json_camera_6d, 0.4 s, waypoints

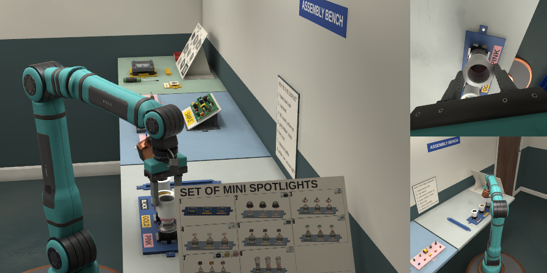R -106 172 1716, 1 94 33, -85 18 -50, 59. Base. Camera 858, -1 -95 -33
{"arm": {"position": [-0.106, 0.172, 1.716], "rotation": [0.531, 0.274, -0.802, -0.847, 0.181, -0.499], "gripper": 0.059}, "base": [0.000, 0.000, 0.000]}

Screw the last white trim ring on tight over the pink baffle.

{"arm": {"position": [-0.106, 0.197, 1.726], "rotation": [0.531, 0.274, -0.802, -0.847, 0.182, -0.499], "gripper": 0.053}, "base": [0.000, 0.000, 0.000]}
